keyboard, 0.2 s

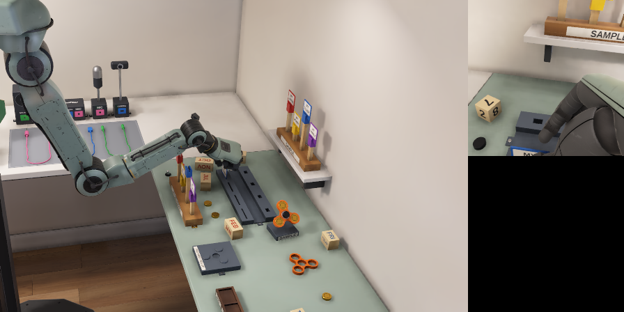R 39 1085 1825, -5 86 50, 99 0 11, 6, tips 20 38 149, 21 74 150, 8 52 90, -14 48 80. Base. Camera 1945, 3 50 87, 100 -6 0

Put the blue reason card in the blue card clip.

> f9 w5 x1 thumb 0 2 0 index 0 -1 0
